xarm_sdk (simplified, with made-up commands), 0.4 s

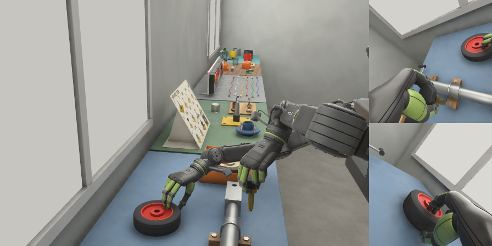R 662 59 39, 32 41 -86, 52 68 52, 45, tips 15 17 124, 23 77 125, 7 77 125, -10 40 66, -22 39 60. L 420 167 187, 0 0 -100, -71 -70 0, 19, tips 15 -28 124, 24 -62 125, 6 -62 125, -10 -43 56, -22 -42 51. Base. Camera 451 1068 652, 17 -94 -30, -98 -18 1
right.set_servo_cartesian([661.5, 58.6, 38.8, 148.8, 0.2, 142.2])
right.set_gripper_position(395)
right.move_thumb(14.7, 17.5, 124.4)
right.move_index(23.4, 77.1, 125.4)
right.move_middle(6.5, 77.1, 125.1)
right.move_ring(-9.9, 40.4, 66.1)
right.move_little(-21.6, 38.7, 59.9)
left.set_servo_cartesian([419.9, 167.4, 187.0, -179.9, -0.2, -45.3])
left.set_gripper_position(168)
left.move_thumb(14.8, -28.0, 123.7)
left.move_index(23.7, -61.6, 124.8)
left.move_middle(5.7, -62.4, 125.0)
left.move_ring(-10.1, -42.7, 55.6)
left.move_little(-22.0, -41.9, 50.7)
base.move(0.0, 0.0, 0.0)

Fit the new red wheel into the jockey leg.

right.set_servo_cartesian([659.1, 55.2, 34.5, 149.0, 0.2, 142.2])
right.set_gripper_position(353)
right.move_thumb(14.7, 22.5, 124.4)
right.move_index(24.5, 77.1, 125.4)
right.move_middle(5.6, 77.9, 125.2)
right.move_ring(-9.9, 40.5, 65.6)
right.move_little(-21.4, 38.7, 59.9)
left.set_servo_cartesian([420.0, 167.3, 187.5, -179.8, -0.1, -45.3])
left.set_gripper_position(39)
left.move_thumb(17.7, -51.0, 115.7)
left.move_index(21.4, -49.0, 120.1)
left.move_middle(6.1, -51.2, 120.5)
left.move_ring(-10.6, -42.2, 55.9)
left.move_little(-21.6, -41.7, 51.1)
base.move(-0.2, 0.1, 0.0)
